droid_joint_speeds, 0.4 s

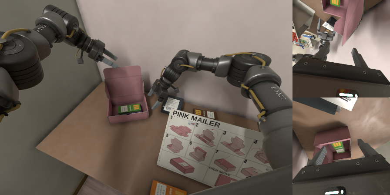R joints 87 32 -97 82 -58 16 55, 597 -159 126, 2 48 -88, -100 3 0, 100. L joints 102 0 -112 24 -56 67 48, 712 14 339, -3 -74 -67, 100 -4 -1, 70. Torso joints 757. Base. Camera 128 -23 654, 68 -15 -72, -22 -98 0

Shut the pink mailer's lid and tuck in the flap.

[0.00, -0.10, -0.04, -0.36, 0.02, 0.20, -0.22, 0.09, -0.08, -0.16, -0.26, -0.19, 0.50, 0.18, 0.44, 0.36, 0.000, 0.000, 0.000, 0.000]
